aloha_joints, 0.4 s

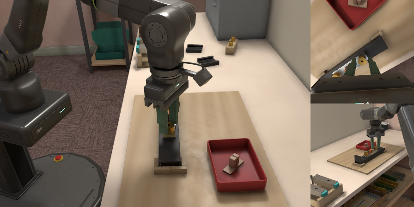R joints 7 50 52 0 78 3, 686 -149 75, 0 0 -100, -18 -98 0, 35. Torso joints 344. Camera 889 -666 482, -35 77 -53, 92 38 -6
[0.130, 0.867, 0.904, -0.002, 1.369, 0.049, 0.32, 0.344]

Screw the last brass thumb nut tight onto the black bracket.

[0.131, 0.867, 0.905, -0.001, 1.368, -0.843, 0.32, 0.344]
